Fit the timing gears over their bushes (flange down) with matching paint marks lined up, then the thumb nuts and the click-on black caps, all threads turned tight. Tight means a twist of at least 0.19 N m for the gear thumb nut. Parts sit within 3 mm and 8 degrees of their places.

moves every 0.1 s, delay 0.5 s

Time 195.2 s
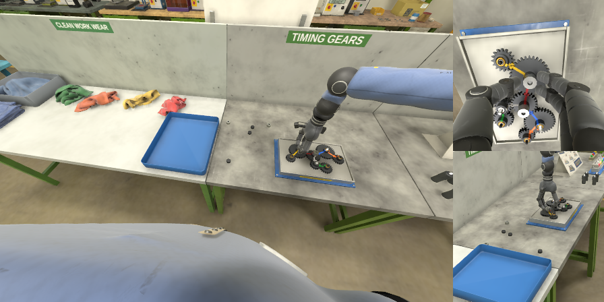C554 R596658371500600501524499597029t500473677i515525678m485525678e667537297

R500498500500453500500
R500498500500452499500
R499499501500452500500e496491503
R499498501500452500500
R499498500500452500500e495489503
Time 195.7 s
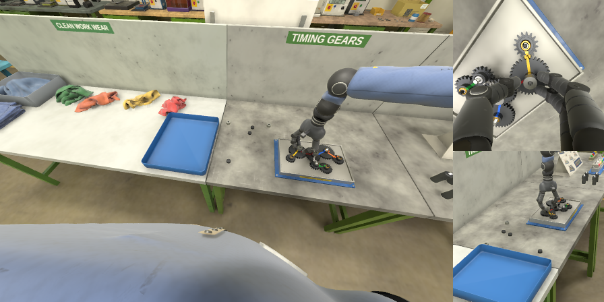C554 R596659371500600501439499579029t500473677i515525678m485525678e665533298

R498499500500453500500
R498498501500453500500
R499499500500452500500e494489504
R499498500500452500500
R497498500500452500500
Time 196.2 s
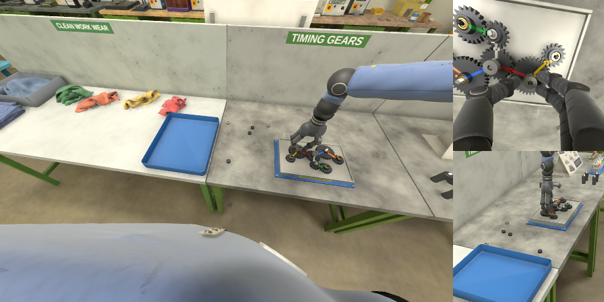C554 R596659372500600501400500500029t500473677i515525678m485525678e663526299

R497499500500453500500e494490504
R498498501501453500500
R498498500501452500500e492487504
R498499499500452500500
R498498499500452500500
